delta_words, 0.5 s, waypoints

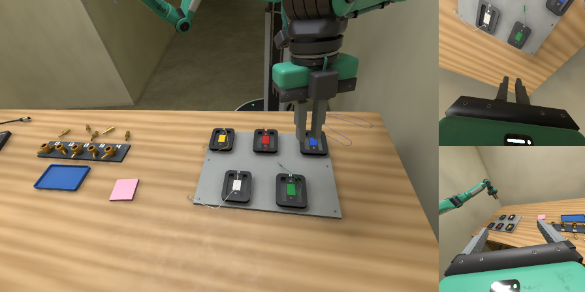R -364 182 981, 35 16 -92, -93 15 -33, 110. L 119 289 277, 2 97 -26, 99 1 11, 16. Camera 586, -10 74 67, 99 13 0

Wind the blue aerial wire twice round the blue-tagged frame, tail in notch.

R up 1 ccw 1 L right 16 down 24 away 34 cw 26 tipright 4 open 22
